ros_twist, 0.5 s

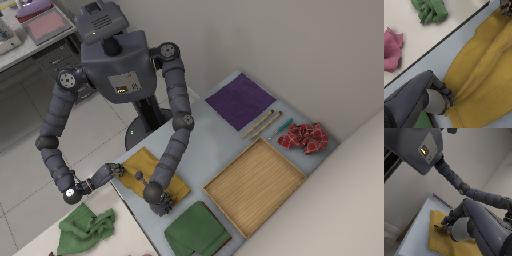R 439 -124 837, -29 63 -72, -30 66 69, 0, tips 12 42 123, 22 50 126, 4 48 124, -12 47 122, -28 48 109. L 631 69 834, -28 50 -82, -39 72 57, 0, tips 15 -35 125, 21 -49 125, 3 -50 125, -12 -47 122, -28 -49 110. Base. Camera 871 203 1835, -48 4 -88, 23 97 -8

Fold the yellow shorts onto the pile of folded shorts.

right_twist: {linear: {x: 0.008, y: -0.014, z: -0.008}, angular: {x: 0.03, y: 0.02, z: 0.01}}
right_gripper: {position: 0.000}
right_thumb: {thumb_x: 0.000, thumb_y: 0.000, thumb_z: 0.000}
right_index: {index_x: 0.000, index_y: 0.000, index_z: 0.000}
right_middle: {middle_x: 0.000, middle_y: 0.000, middle_z: 0.000}
right_ring: {ring_x: 0.000, ring_y: 0.000, ring_z: 0.000}
right_little: {little_x: 0.000, little_y: 0.000, little_z: 0.000}
left_twist: {linear: {x: 0.003, y: -0.005, z: -0.006}, angular: {x: 0.02, y: 0.01, z: 0.00}}
left_gripper: {position: 0.000}
left_thumb: {thumb_x: 0.000, thumb_y: 0.000, thumb_z: 0.000}
left_index: {index_x: 0.000, index_y: 0.000, index_z: 0.000}
left_middle: {middle_x: 0.000, middle_y: 0.000, middle_z: 0.000}
left_ring: {ring_x: 0.000, ring_y: 0.000, ring_z: 0.000}
left_little: {little_x: 0.000, little_y: 0.000, little_z: 0.000}
cmd_vel: {linear: {x: 0.000, y: 0.000}, angular: {z: 0.000}}
